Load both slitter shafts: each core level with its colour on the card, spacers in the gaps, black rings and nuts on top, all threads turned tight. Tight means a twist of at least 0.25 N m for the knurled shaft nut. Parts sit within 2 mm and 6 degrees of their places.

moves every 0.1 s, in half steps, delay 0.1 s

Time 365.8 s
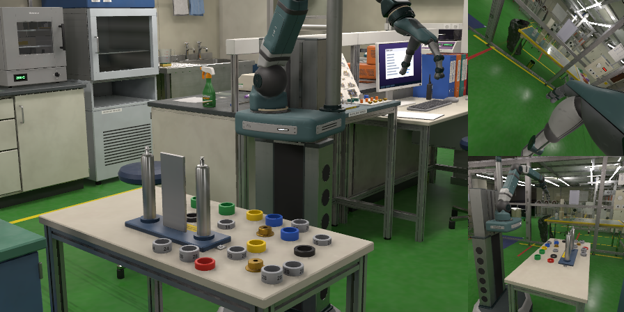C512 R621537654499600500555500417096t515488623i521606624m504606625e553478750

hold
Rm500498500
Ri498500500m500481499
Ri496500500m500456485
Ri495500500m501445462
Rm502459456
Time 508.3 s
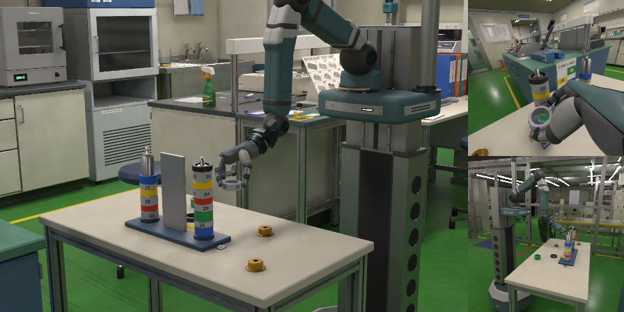C512 R496603660490567427401499513029t515515624i516574626m507544564e543484706

R412416562502520502500
R403424556502518502500
R394430554504518501500
R384446554504518499500
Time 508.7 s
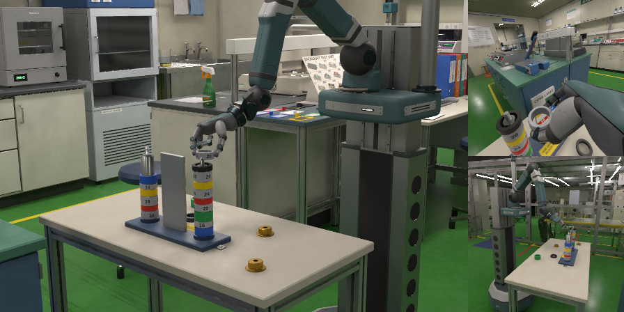C512 R475587672479568430404498527029t515515624i516574626m507545564e545473720

R380462554504518499500
R378480553502518498500
R383492550501516496500
R405502543502512498500
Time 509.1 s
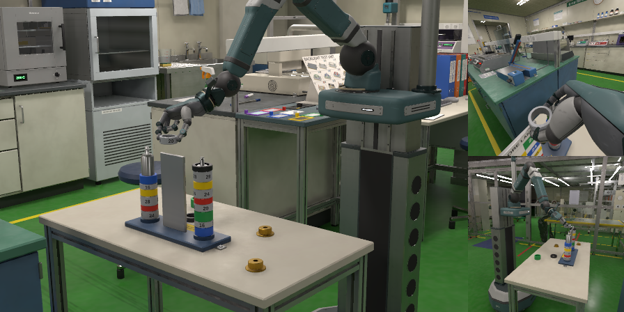C512 R450581682472570434408500539029t515515624i516574626m507545564e540475726

R431506532502510498500
R461504520
R484500509
hold
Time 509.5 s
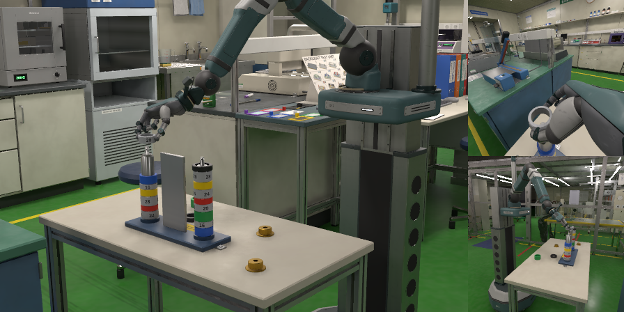C512 R440582687470571436409500542029t515515624i516574626m507545564e536479728

hold
R500502502
Rt502510499m500500499
hold
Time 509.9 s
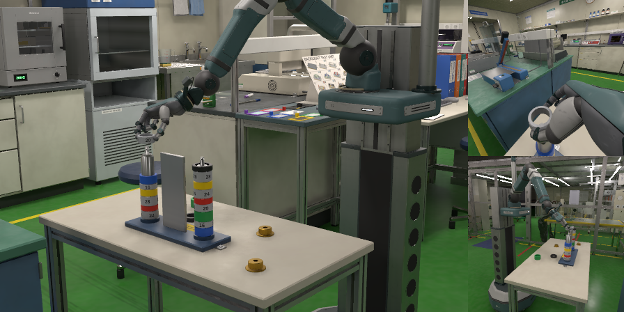C512 R440582687470571436410500543029t515515624i516574626m507545564e536479728

hold
R500512500
R500526500
R500542498
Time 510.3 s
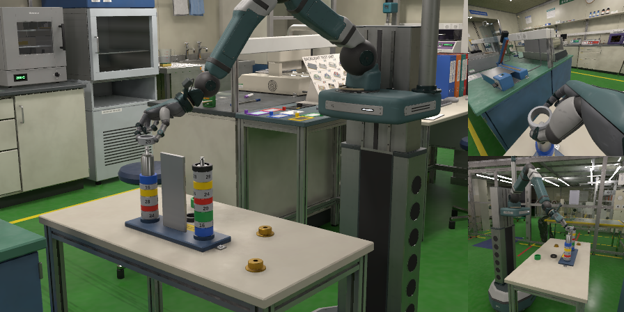C512 R440585687470571436410500543029t516515624i516574626m507545563e535481728

R500554498
R500564500
R500568502
R500558502
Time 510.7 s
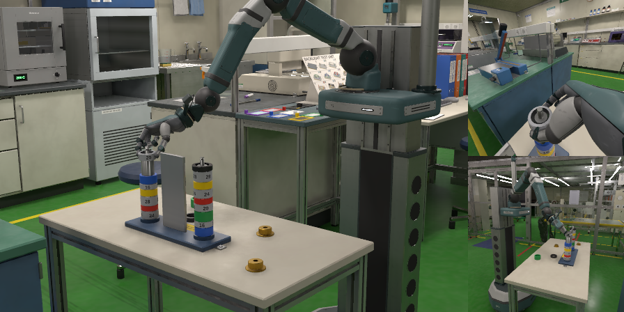C512 R440598687470571436409500542029t516515624i516574626m507545563e529490726

R500546500
R500528500
R500516500
hold
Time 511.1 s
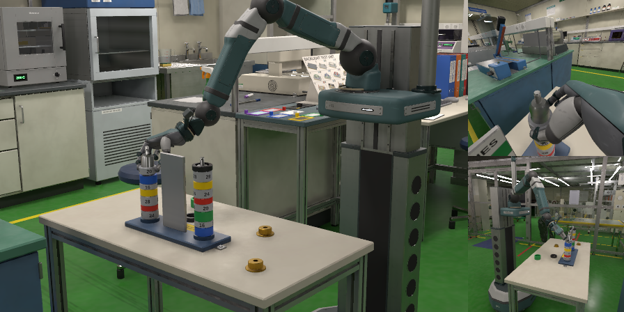C512 R440605687470571436409500542029t516515624i516574626m507545563e526495725

hold
hold
R500500500t500508499i500492498
R500500502t500503500i500497500
R504494509500502500500t500499500i500501500
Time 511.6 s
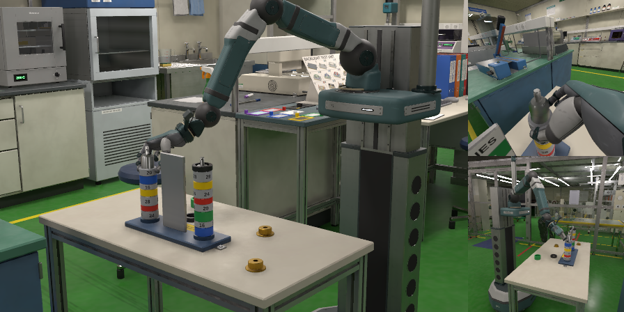C512 R440605687470571436409500543030t516515624i515574625m507545563e526495725

R510486520t500497500i500503500
R523480542500506500500t500495500i500505500
R535480562500508500500t500490500i500512500m500499505
R550508576500510500500t500494500i500510500m500498507
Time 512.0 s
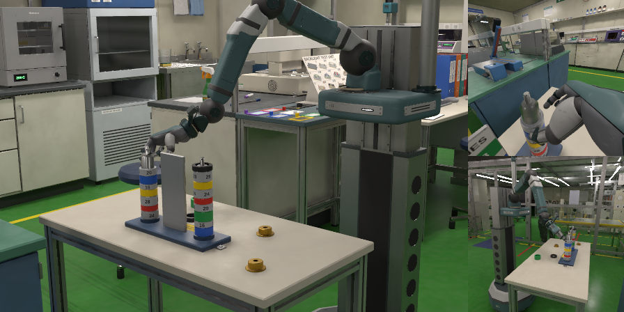C512 R444602696467571437411500546038t516510625i515581626m507544564e528489729

R563540583500512500500m500499509
R568560588500514500500
R570568588500514500500m500501504
R573572590500516500500
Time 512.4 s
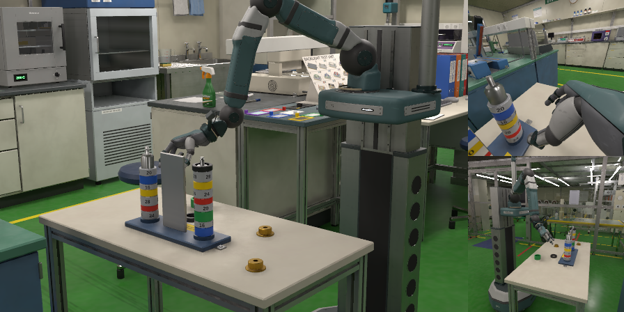C512 R458613714461571441416500555044t516507624i515587626m507543573e525492735

R572570588500516500500
R570568586500516500500
R565564581500516500500m500500501
R552552565500514500500
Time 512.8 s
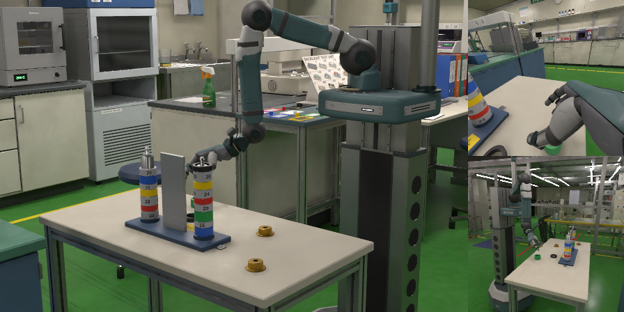C512 R473627732454571446424500564044t516506624i515587626m507544574e518505744

R538538548500512498500
R522522528
R509508513
hold
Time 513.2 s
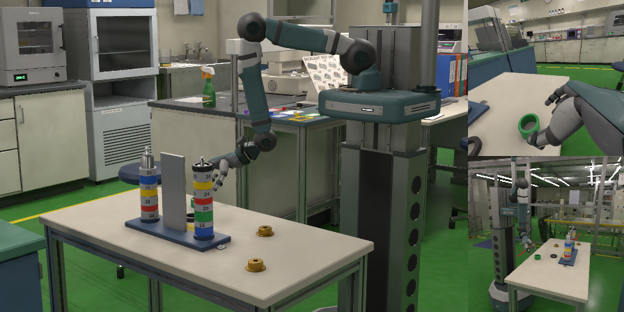C512 R479633739452571448427500569044t516506624i515587626m507544574e516510748

hold
hold
R487520486500496500500t499504500i500496500
R476538472500494500500
R473540469500494500500t500504500i500496500
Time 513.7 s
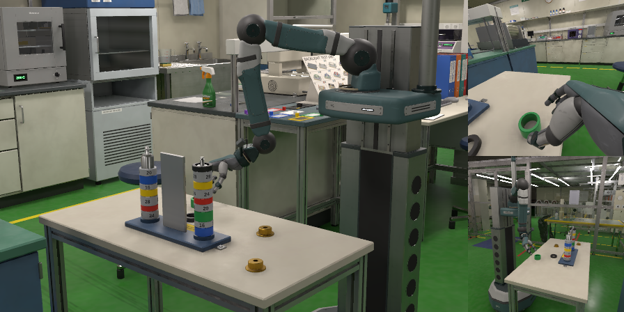C512 R476637736453571447426500567040t515509624i515584626m507544574e515514746

R478534474500494500500t500504500i500496500
R487522484t500504500i500496500
R495510493500498500500i500496500
R497502496t500503500i500495500
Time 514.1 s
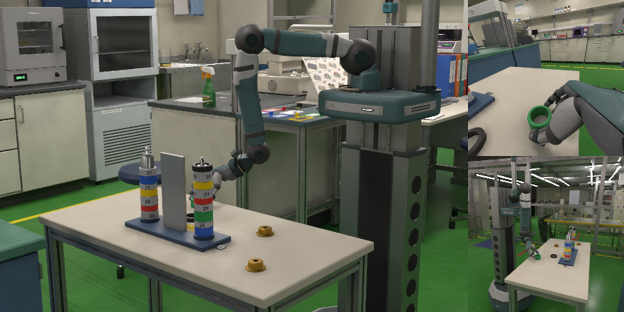C512 R473642733455571446424500565034t515513624i515580626m507544574e515519744

Rt500504500i500495500
Rt500504500i500494500
Rt500499500i500499500
Rt500503499i500495499m500500499
R500498500t501508499i501492498m500500497
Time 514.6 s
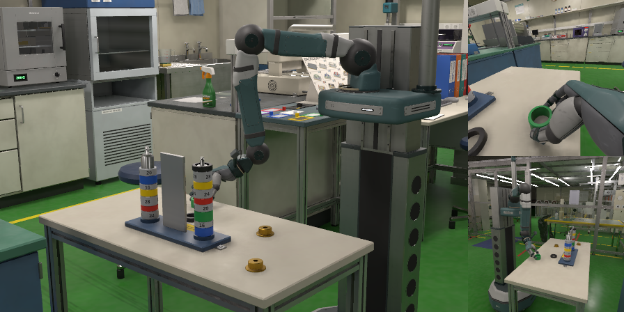C512 R473642732455571446424500564031t515514625i515576626m507544574e515519744

R500486500t501511499i501490498
R500472498m500500497
R491448487498498500500t501511499i501491499m500500497
R480426473498496502500m500500497
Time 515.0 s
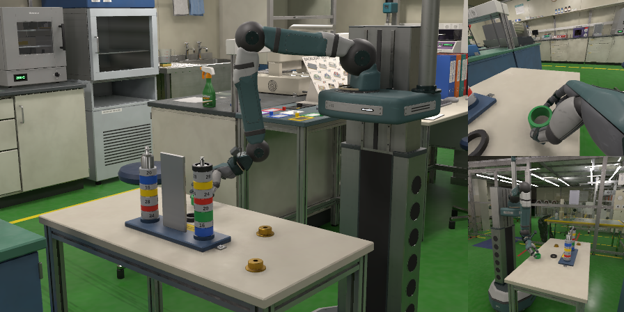C512 R473638732455571446423501564029t515515624i515574625m507544571e516513743

R469408459498492502500i501490499m500500497
R461398447496492503500
R458392441496492501500m500500497
R457392439496490501500
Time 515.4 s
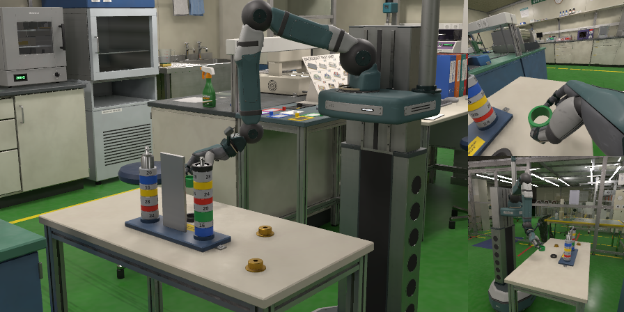C512 R466617723456569442420501560029t515516624i515575626m507544568e524493738

R455394438496490503500m500500497
R455396436496490503500
R452396434498490500500
R450400430498490500500m500501498
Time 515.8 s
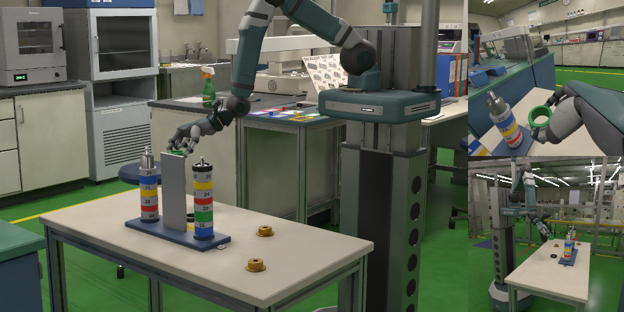C512 R456594709460567437416501555029t515516624i515575626m507544564e535478734

R444422423500488500500
R439446418504486499500
R447476429508486498500
R460498445508488498500
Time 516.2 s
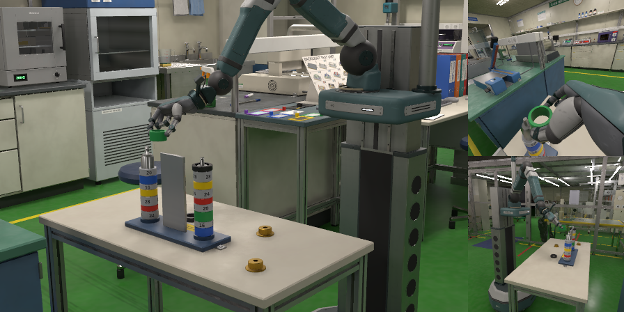C512 R444579693466568435411501547029t515516624i515575626m507545563e538476730

R478506470
R491504487502498500500
hold
R500500500500500500500
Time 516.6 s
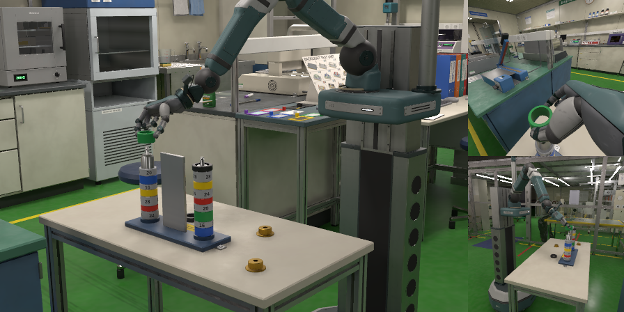C512 R440580687470571436410500543029t515516624i515575626m507545563e537478728

hold
hold
R500510502
R502520500
R500536500
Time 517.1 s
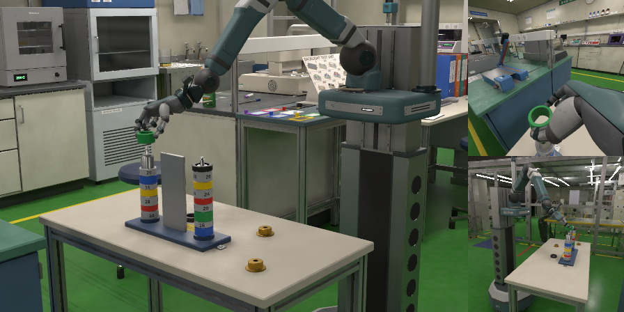C512 R440582687470571436410500543029t515516624i515575626m507545563e536479728

R500546500
R500552500
R500552500
R500544500
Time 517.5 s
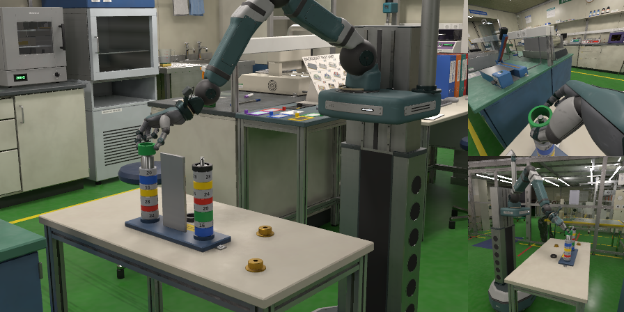C512 R440592687470571436410500543029t515516624i515575626m507545563e531486726

R500534500
R500522502
R500512502
hold
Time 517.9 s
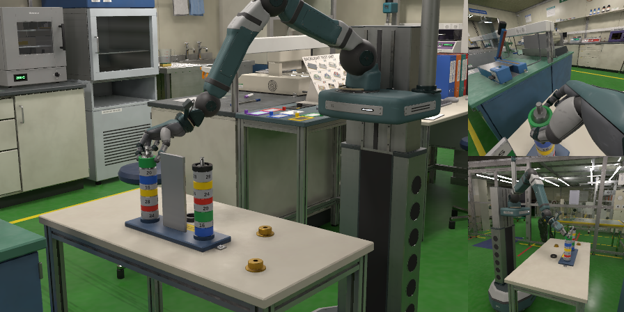C512 R440599687470571436410500543029t515516624i515575626m507545563e529490726

hold
R500500500
hold
Rt500508499i501492499
R500502500t500503500i500497500
R502502502t500499500i500501500
R504496507t500497500i500503500
R507488517500502500500t500495500i500505500
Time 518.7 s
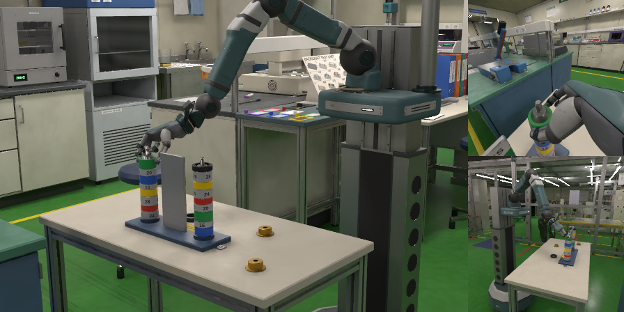C512 R440599688470571436410500543032t515514624i515577626m507545563e529490726

R517480533500504500500t500487500i500514500m500499505
R527478546500506500500t500491500i500511500m500499506
R537504544500506500500t500495500m500500506
R546538538500504500500m500500506
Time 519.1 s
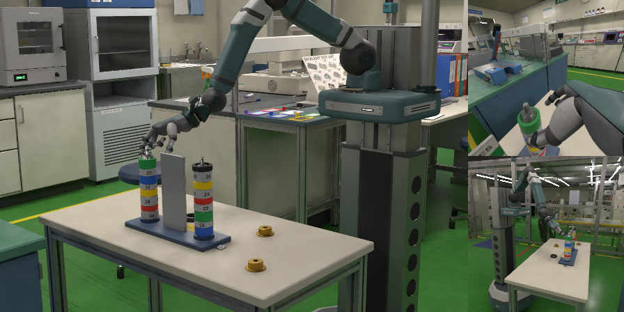C512 R446596696467571437411500546047t515504625i515589626m507544568e531485729

R557570530m500500505
R564588526500502500500m500500504
R568596525
R568598523
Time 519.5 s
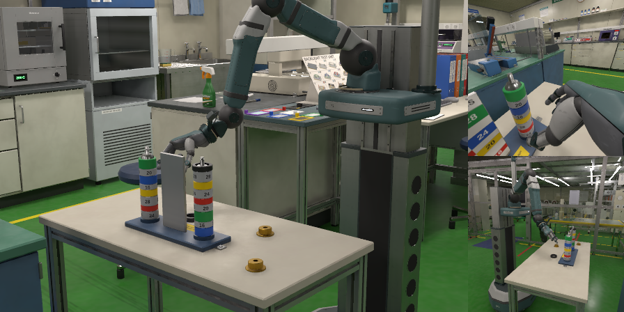C512 R459614702466571438412500548047t515505625i515589626m507544573e525494729

R564594522500502500500
R559586521
R546568517
R533548512
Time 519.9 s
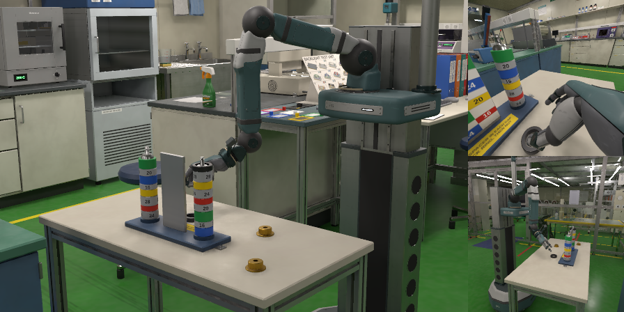C512 R471632707466571438412500548047t515505625i515589626m507544574e519509728

R518526507
R507512503
hold
hold
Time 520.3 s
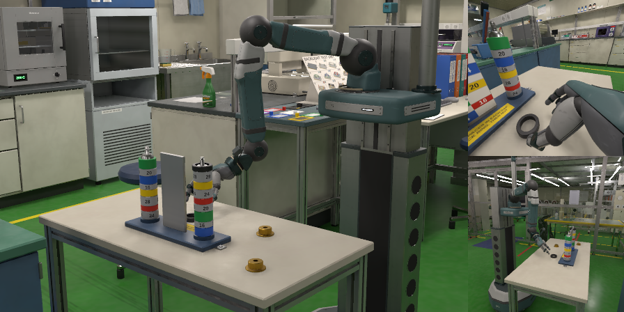C512 R474635707466571438413500548047t515505625i515589626m507544574e518513728

hold
R493518483500498498500t500504500i500497500
R485536466500494500500
R482540463500494500500t500504500
R486534468500494500500t500504500i500497500
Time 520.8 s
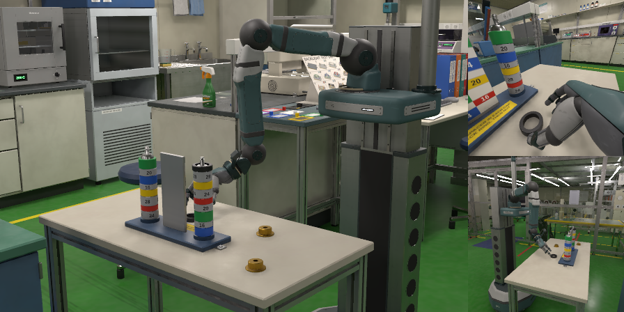C512 R472640703467571437411500546043t515508625i515586626m507544574e518518725

R490522482i500497500
R494510491t500503500i500497500
R497502496t500503500i500496500
Rt500503500
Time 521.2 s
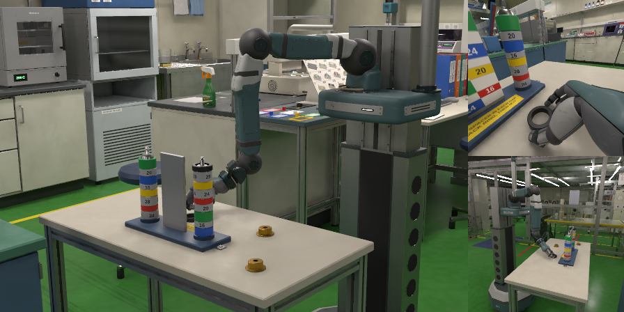C512 R470645699469571436410500544038t515511625i515583626m507544574e518522723

Rt500503500i500496500
Rt500503500i500495500
Rt500504500
R500498500t500502500i500498500
R500486500t501506499i501495499m500500498
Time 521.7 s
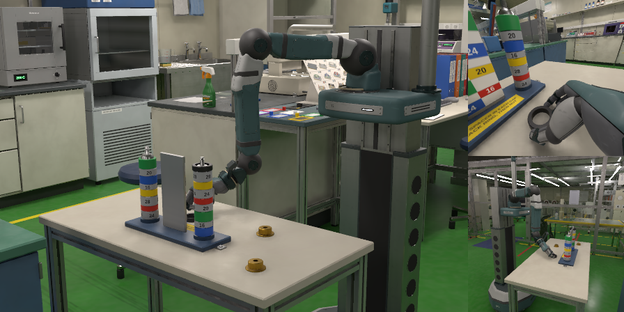C512 R470644699469571436410500544033t515514625i515579626m507544574e518522723

R500470500t501510499i501491499m500500497
R493440497m500500497
R484412493498500502500t500511499i500489499m500500497
R475390489m500500497
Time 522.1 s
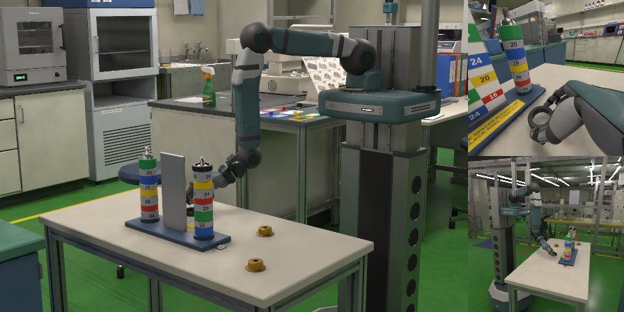C512 R469635699469570436410500544032t515515624i515578626m507544571e520510724

R471376485498500502500m500500497
R468370482498498502500t501511499m500500497
R466370480499498504500
R460372481m500500497
